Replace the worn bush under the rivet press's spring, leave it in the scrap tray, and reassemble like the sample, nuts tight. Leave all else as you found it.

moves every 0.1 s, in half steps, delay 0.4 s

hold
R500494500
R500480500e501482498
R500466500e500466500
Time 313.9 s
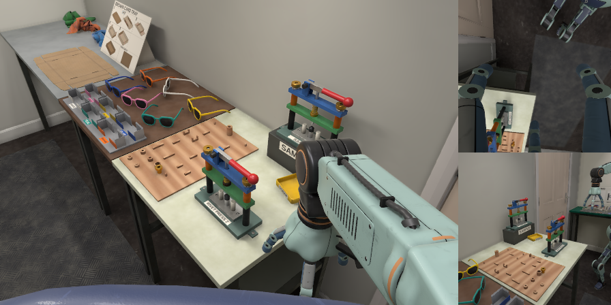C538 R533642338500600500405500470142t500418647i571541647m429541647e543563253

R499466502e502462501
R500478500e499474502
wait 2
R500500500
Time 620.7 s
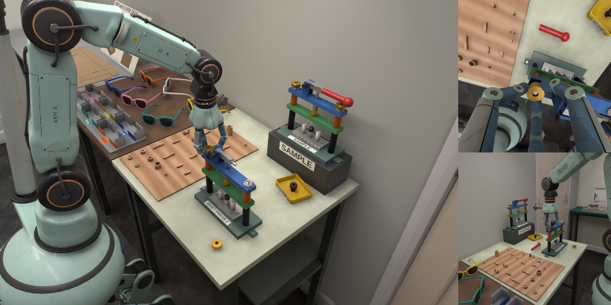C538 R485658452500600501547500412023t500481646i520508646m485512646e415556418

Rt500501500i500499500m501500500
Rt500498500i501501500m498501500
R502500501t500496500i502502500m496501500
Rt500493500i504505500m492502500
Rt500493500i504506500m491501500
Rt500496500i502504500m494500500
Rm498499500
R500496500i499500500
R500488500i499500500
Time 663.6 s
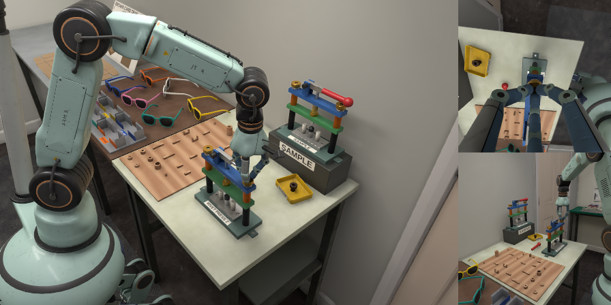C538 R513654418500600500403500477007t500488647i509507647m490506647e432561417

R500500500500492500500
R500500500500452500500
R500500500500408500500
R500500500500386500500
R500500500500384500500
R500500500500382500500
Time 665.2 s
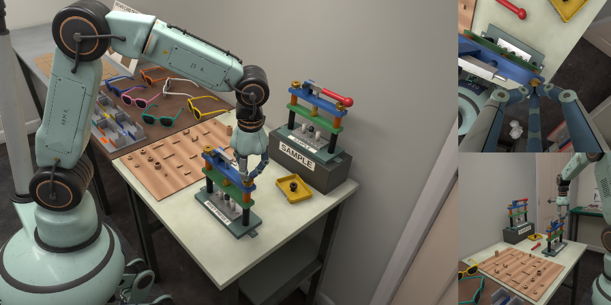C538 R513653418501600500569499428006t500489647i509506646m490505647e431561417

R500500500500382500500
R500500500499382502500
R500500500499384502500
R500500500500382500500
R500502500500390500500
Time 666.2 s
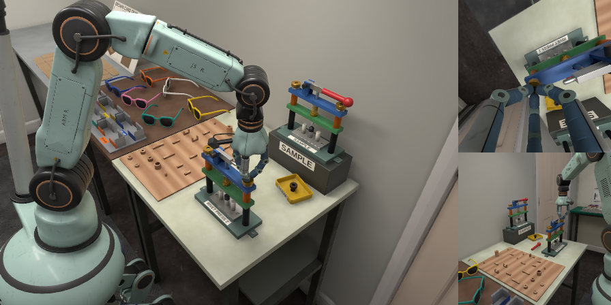C538 R513653418500600500519500598006t500489647i509506646m490505647e432561417

R500512500502622501500
R499512502502622501500
R498512499501620503500i500502501
R498512499501618503500t500498501m497499501
R497512501499622502500i500503501m496497501
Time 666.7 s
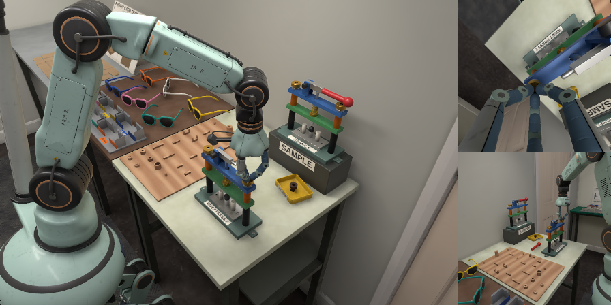C538 R513654418501600500560499580005t500490646i510505646m491506646e432561417

R497512501499622502500t500498502
R498512499500620500500t500497502i500505502m495496502
R499512497500622500500i500506502m495496502
R499512497500622500500t500496502i499507502m495496502
R500512500502622501500i500507502m494496502
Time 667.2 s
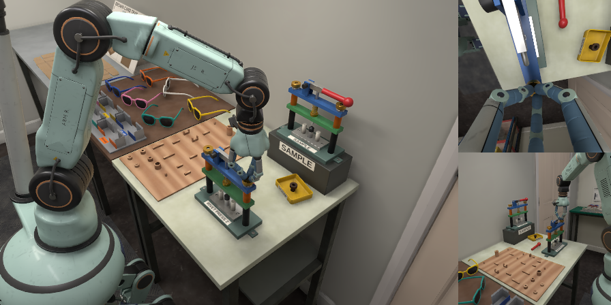C538 R513655418501600500596499472004t500490646i510502646m493508646e432561417

R500512500502620501500t500496502
R500512500499618502500i500507502m494496502
R499512502499620502500t500496502m494497502
R497514501500622500500i501506502
R498514499500622500500m494499502
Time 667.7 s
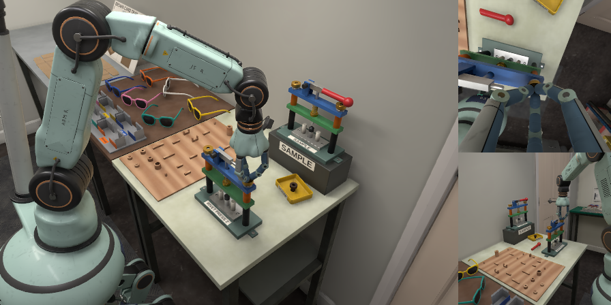C538 R513654418501600500528500404004t500490646i510504646m492506646e432561417

R500514500499622502500t500496502
R500512500501614503500t500496502i500508502m494500502
R498504499499574502500m494501502
R498496499499528502500
R500496500500508500500i502504501m497502501
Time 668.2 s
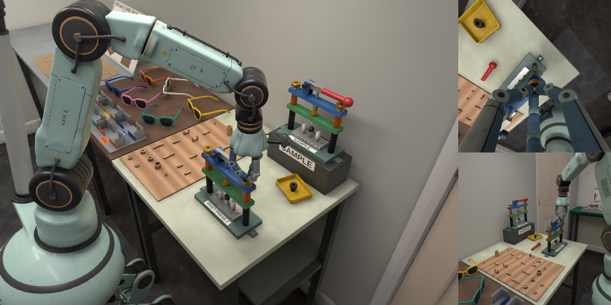C538 R513654418501600500421501438005t500489646i510504646m491504646e432561417

Rt500500499i501499500m501502500
Rt500502499i500495499m504501499
Rt500503499m504501499
R500500500500494500500t500496499i505499499m498503499
R500500500500470500500t500484499i514507499m487508499
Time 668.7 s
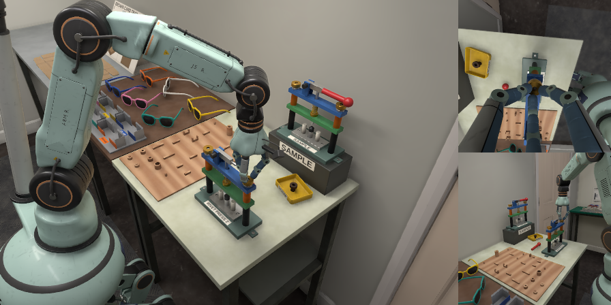C538 R513654418500600500403500477013t500486648i510511648m486504648e432561417

R500500500500444500500
R500500500500432500500i510505500
R500498500500428500500t500497500
R500498500500428500500
R500500500500426500500
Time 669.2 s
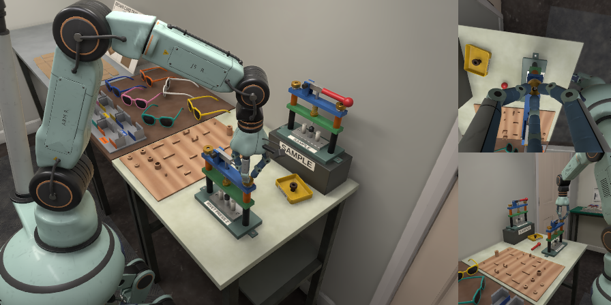C538 R513654418501600500407500463026t500478647i518510647m482510646e431561417

R500500500500426500500
R500502500500430500500
R500504500500436500500
R500506500500444500500
R500508500500456500500
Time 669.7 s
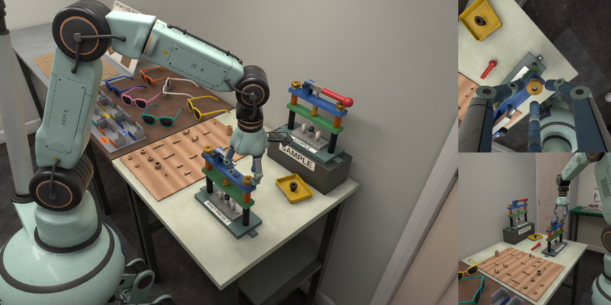C538 R513653418501600500445500417040t500472646i524514647m476514646e431561417

R500510500500470500500
R500512500500478500500
R500510500500478500500
R499508502500478500500
R499508502500482500500
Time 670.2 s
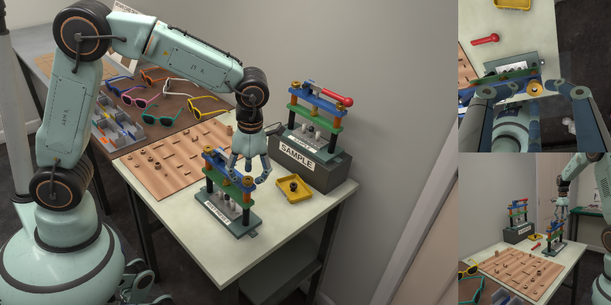C538 R513655418501600500497500400040t500472646i524514647m476514646e432561417

hold
hold
hold
R501500498t500505500i495498500m504498500
hold
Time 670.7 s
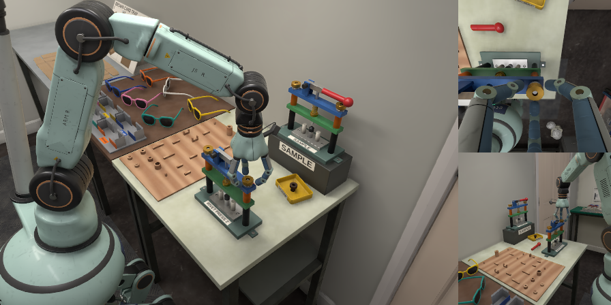C538 R513657418501600500518500402040t500472646i524514647m476514646e433561417

R499502497t500505500i495497500m504498500
Rt500505500i495497500m504498500
R500500500t500505500i495497500m504498500
Rt500499500i500500499m504498500
Rt500502500i497498499m501499500
Rt500514494i482489491m516491492
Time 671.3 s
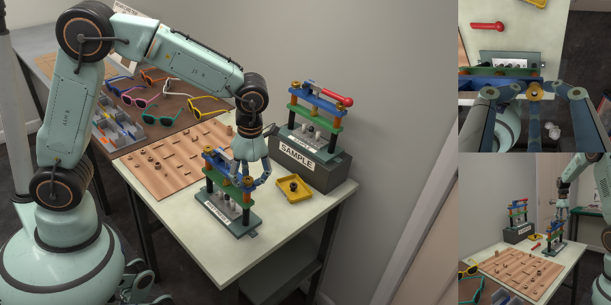C538 R513658417501600500518500402030t500477647i520511647m480512646e433561417

Rt500524487i471483481m527485482
Rt500525486i470482479m528484480
Rt500524487m527484481
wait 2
R500498500502506501500
R500498500502514501500
